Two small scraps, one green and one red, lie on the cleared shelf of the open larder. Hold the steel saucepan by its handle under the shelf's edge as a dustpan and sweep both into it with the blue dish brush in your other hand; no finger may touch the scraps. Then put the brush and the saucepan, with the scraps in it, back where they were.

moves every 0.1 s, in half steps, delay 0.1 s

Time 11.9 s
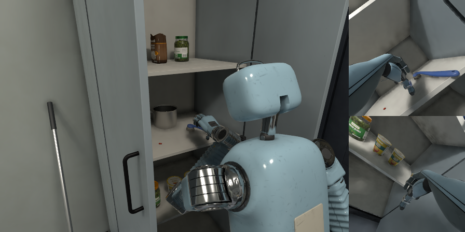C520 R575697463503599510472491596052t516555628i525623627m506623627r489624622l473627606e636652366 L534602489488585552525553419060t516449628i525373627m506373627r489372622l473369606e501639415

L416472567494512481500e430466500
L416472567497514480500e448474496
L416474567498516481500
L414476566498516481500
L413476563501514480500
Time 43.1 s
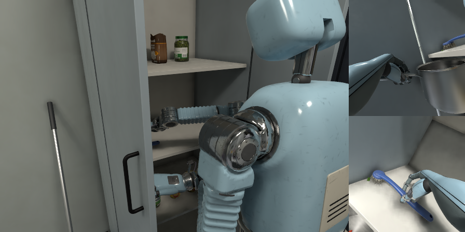C520 R456613474482598490435496576000t520572628i527607627m505566595r488600623l472630606e566568453 L468634417443579523580548537000t517415623i524403626m506407626r489406622l473387607e519624346

R508498484500506500500e502498501 L493490501
R510498480500506500500e502498501 L495494497
R511498479500506500500e503504499 L497496496
R512500477500506500500e503506499
R510500476500504500500
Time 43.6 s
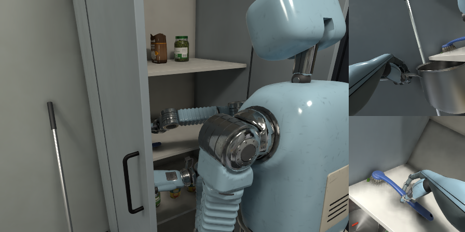C520 R458613470481598491440496580000t520572628i527607627m505566595r488601623l472630606e566568453 L466632418442579521579548539000t517415623i524403626m506407626r489406622l473387607e519624348

R508498480500504500500
R506498488
hold
hold
hold
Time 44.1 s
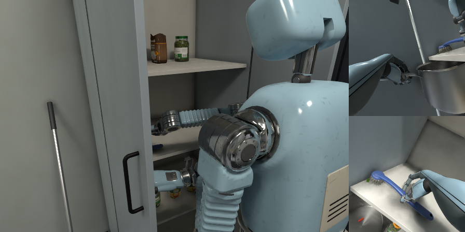C520 R460613466481598492442496582000t520572628i527607627m505566595r488601623l472630606e566569453 L466632418442579521579548539000t517415623i524403626m506407626r489406622l473387607e519624348

R502498496500496500500
R504500493500492500500
R505500491500490500500
R505500491500490500500
R505498491500490500500
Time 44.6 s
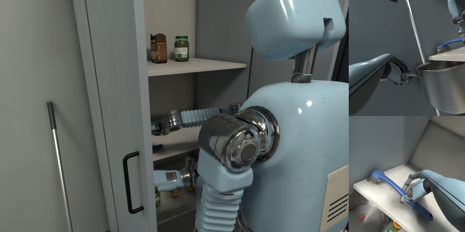C520 R461613465481598491439496579000t520572628i527607627m505566595r488601623l472630606e568570454 L466632418442579521579548539000t517415623i524403626m506407626r489406622l473387607e519624348

R506498489500490500500
R506498488500490500500
R507500486500492500500
R507500486500494500500m501501501
R506498488
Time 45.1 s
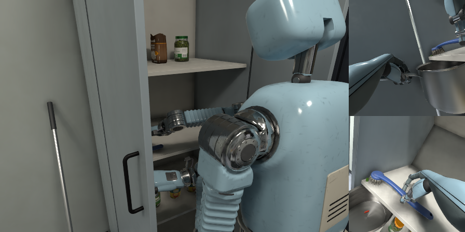C520 R462613462482598490432496573000t520572628i527607627m505566595r488601623l472630606e571570455 L466632418442579521579548539000t517415623i524403626m506407626r489406622l473387607e519624348

R506498489500498500500
R506498489
R506498488498498499500m499501501
R506498488
hold
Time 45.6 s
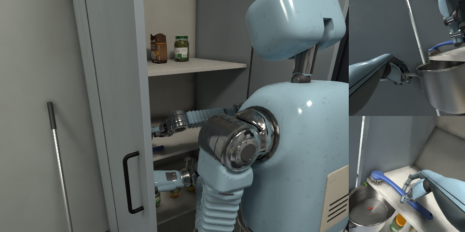C520 R464613459483598489430496572000t519572628i527607627m505567595r488601623l472630606e572570456 L466632418442579521579548539000t517415623i524403626m506407626r489406622l473387607e519624348

hold
hold
R511486506 L513504500
R521472515e520484517 L528510503
R534468529499506502500e529482522 L538510509502506501500
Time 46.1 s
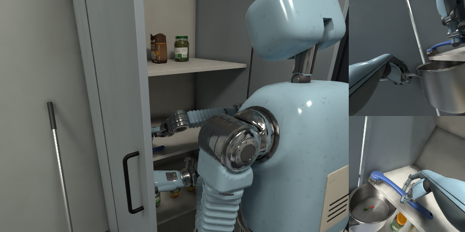C520 R465612458483598489430496572000t519572628i527607627m504567595r488601623l472630606e573570457 L467632418442579521579548539000t517415623i524403626m506407626r489406622l473387607e519624348

R544472541499514502500e535490520 L541508512502516501500
R549484553499524502500e535496516 L538504513502524501500
R552496561498530504500e532502512 L533498515502526501500
R552502561496532503500 L527498514502522501500
R549502557497530501500 L520498510503516499500
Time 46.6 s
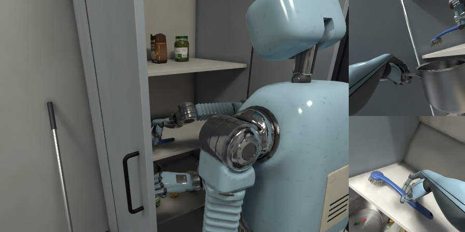C520 R476607471479597491443496582000t519572628i527607627m504567595r488601623l472630606e582568461 L477635421446579529584548526000t517415623i524403626m506407626r489406622l473387607e521624344

R538500544499522502500 L510496503503508499500
R526502529499516502500
R512500515
hold
hold
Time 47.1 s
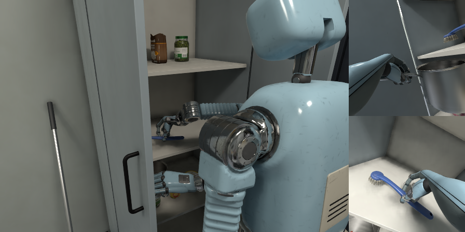C520 R485608481476597493459497591000t519572628i527607627m504567595r488601623l472630606e587570462 L480635423449579533586547519000t517415623i524403626m506407626r489406622l473387607e521624341

hold
hold
hold
Re498516495
Re496550478
R501500498e492578460
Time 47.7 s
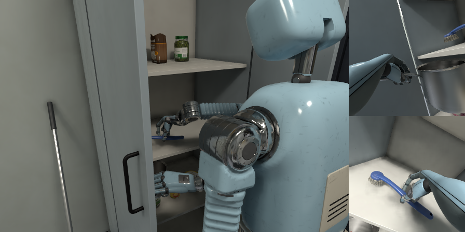C520 R485607482477597493459497591000t519572628i527607627m504567595r488601623l472630606e587571462 L480635423449579533586547520000t517415623i524403626m506407626r489406622l473387607e521624341

Re486584448
Re480580442
Re477572436
Re471564431
Re466558426
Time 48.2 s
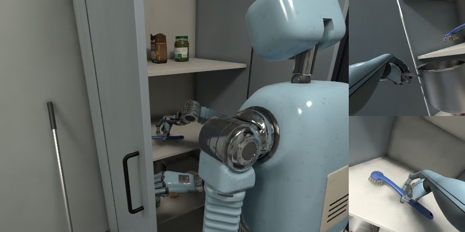C520 R485607481477597493459497591000t519572628i527607627m504567595r488601623l472630606e583592448 L480635423449579533586547520000t517415623i524403626m506407626r489406622l473387607e521624342

Re462550422
Re462536426
hold
hold
hold
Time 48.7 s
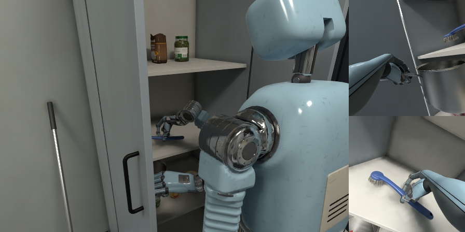C520 R485607481477597493459497591000t519572628i527607627m504567595r488601623l472630606e575603431 L479635423449579533586547520000t517415623i524403626m506407626r489406622l473387607e521624342

R517498506500508500500e508502506 L504498502502512501500
R535498516499516502500e522500518 L507496504502522501500
R556500527499524502500e538498531 L510496507501530498500
R571500532496530503500e546494537 L513494509501534498500
R578502536496534503500e550492542 L513496509501534498500
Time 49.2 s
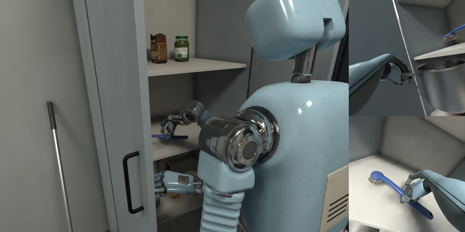C520 R492608485476597495470497595000t519572628i527607627m504567595r488601623l472630606e579603434 L481635424455580540588547507000t517415623i524403626m506407626r489406622l473387607e517623336

R582500538496534503500e542496528 L512496508501536498500
R583500540496536503500e531504509 L511496510501536498500
R582500538496536503500e524506501 L512494508503534499500
R582502538497536501500e523506503 L510496507503530499500
R584502539497536501500 L508496506501524498500
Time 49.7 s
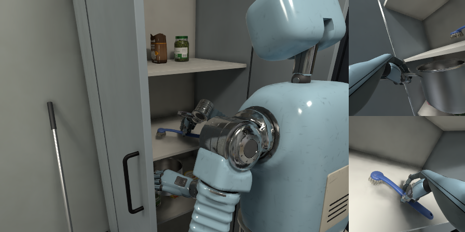C520 R514608496472596501502500600000t519572628i527607627m504567595r488601623l472630606e590603440 L485634428471581551586545477000t517415623i524403626m506407626r489406622l473387607e505619324

R584502539496536503500 L505496503
R582500538496536503500 L503496499503504499500
R581500540497536501500
R576504537497534501500
R558514528499526502500e519500503
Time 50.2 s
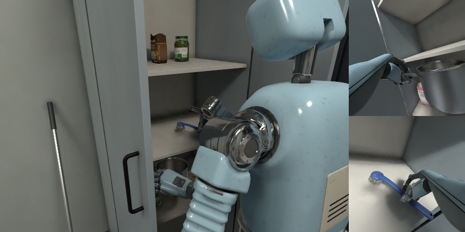C520 R536609507471595508535503594000t519572628i527607627m504567595r488601623l472630606e595604441 L486634429478582553583544466000t517415623i524403626m506407626r489406622l473387607e500616321

R539524516499516502500
R519526507500508500500
R505522503
R500514500
hold
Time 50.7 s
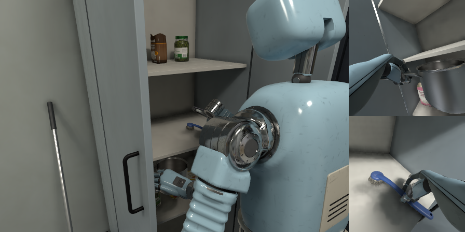C520 R545614511472595511548505588000t519572628i527607627m504567595r488601623l472630606e598605440 L486634429478582553583544467000t517415623i524403626m506407626r489406622l473387607e500616321

R501498498
hold
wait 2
Rt500498500i500507501m501499500r500507502
Rt500501500
Ri499507501r501507501
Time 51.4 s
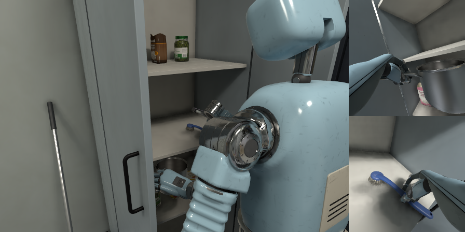C520 R545615511472595511548504588000t519572628i527610628m505566595r488605624l472630606e598605439 L486634429478582553583544467000t517415623i524403626m506407626r489406622l473387607e500616321

Ri499506500r500505500
Rt500499500i500505499r500505499
Ri500504499m500501500r500504499
Rt500499500i499502499r500504499
Rt500502500r500504499
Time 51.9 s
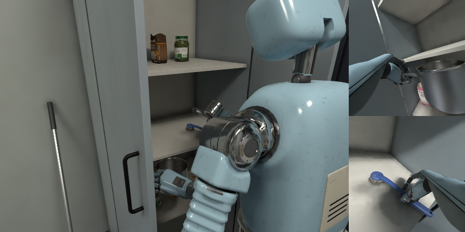C520 R545615511472595511548504588004t520572628i527618628m505566595r489613624l472630606e598605439 L486634429478582553583544467000t517415623i524403626m506407626r489406622l473387607e500616321

Ri499500500r500504499
Ri499500500r500505499
Rt499496501
Rt499494501
hold
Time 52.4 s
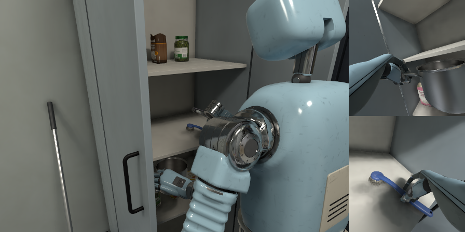C520 R545615511472595511548504588005t520572629i525619627m505567595r489620623l473630606e599605439 L486634429478582553583544467000t517415623i524403626m506407626r489406622l473387607e500616321

Rt499498500e487508486
Rt500502500e472516472
Rt500502500e464518466
Rt500501500e473512475
Rt499497500
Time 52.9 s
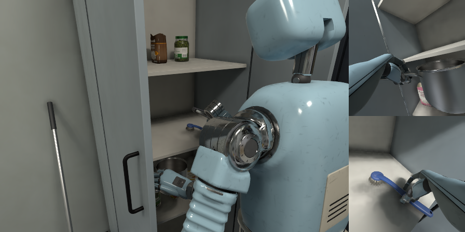C520 R545615511471595510548505588006t519570629i525619627m505567595r489620623l473630606e594608435 L486634429478582553583544467000t517415623i524403626m506407626r489406622l473387607e500616321

hold
R500500500t499498500
Rt500502500
Rt500502500
R501488498501500498500t500499500
R500470496504500497500t499497500
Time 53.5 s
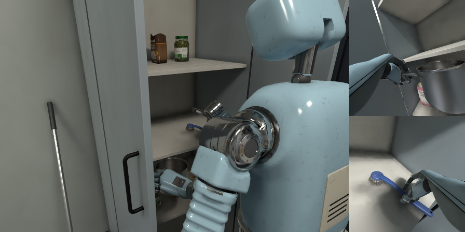C520 R545615511472595511548504588007t519569629i525619627m505567595r489620623l473630606e592609433 L486634429478582553583544467000t517415623i524403626m506407626r489406622l473387607e500616321

R496460487509498496500t499497500
R491460470514496494500t499497500
R486474443520496492500
R482498417523494490500t500498500
R477512400527494487500t500497500
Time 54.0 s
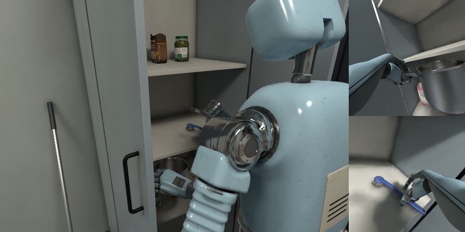C520 R543606503477595523545490589012t518564629i525619627m505567595r489620623l473630606e592609432 L486634429478582553583544467000t517415623i524403626m506407626r489406622l473387607e500616321

R475518395529494488500t499496500e521530450
R475518395526494489500t499495499e521526455
R480520395524494488500t499495499e516522456
R499522405515494485500t499495499e520524445 L504496493503504499500
R533524427499492479500t499493499e532526433 L512494481502510496500
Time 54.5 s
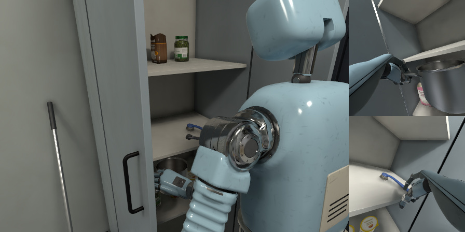C520 R538611476486588545537463585019t518557628i525619627m505567595r489620623l473630606e598617419 L486634429478582553583544466000t517415623i524403626m506407626r489406622l473387607e500616321

R561522451486494475500e541526429 L523492469502518496500
R579520473477496475500t499497500e545518449 L534488464504526497500
R583524487472496476500e551508475 L546482481505528498500
R583534491472494476500e561504486 L559472517507526499500
R575552494476490481500e568504465 L566464543508524502500
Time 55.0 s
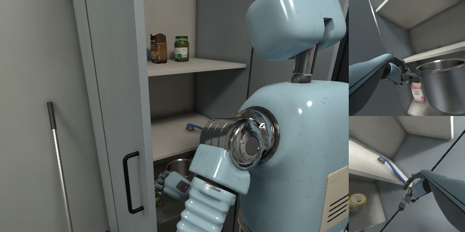C520 R557617465504596529524471592024t517552628i525619627m505567595r489620623l473630606e609623405 L496632423491581558575544451000t517415623i524403626m506407626r489406622l473387607e494609311

R562572494480486487500e568506425 L567462553510522503500
R547586493485482494500e572500418 L567462553511520501500
R534594495488480501500e581488443 L566462552509520500500
R527596496490480502500e585480470 L566458552506520501500
R522596496492480503500 L564452551506518501500
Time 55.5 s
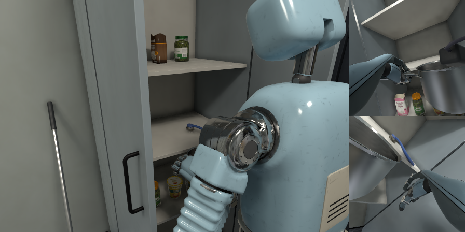C520 R571639463509599514507485599024t517552628i525619627m505567595r489620623l473630606e629622390 L514622438500577563563549440000t517415623i524403626m506407626r489406622l473387607e496615322

R520582497494482503500 L560444545505514498500
R515562497494486503500 L559438539502512496500e524520571
R510538498496492503500 L557432538500510496500e527518579
R503516499 L553430536499510497500
L554430535497508496500
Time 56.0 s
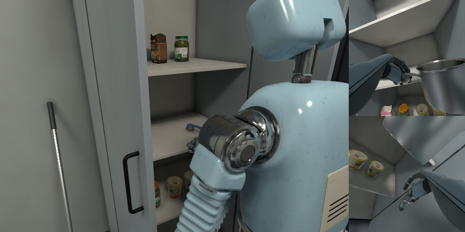C520 R575656462505599510495491599024t517552628i525619627m505567595r489620623l473630606e644617387 L531606450508577563556549433000t517415623i524403626m506407626r489406622l473387607e502621340

L555430533498508495500
L554430535498508495500e552498592
L551432533499508497500
L544440527499508497500
L533456519
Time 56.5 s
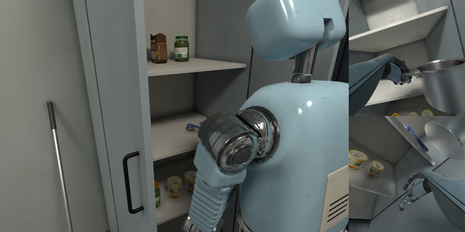C520 R575656462505599510495491599024t517552628i525619627m505567595r489620623l473630606e644617387 L546588459514579559551545427000t517415623i524403626m506407626r489406622l473387607e516622365

L519472512502502496500
hold
hold
L499498497
hold
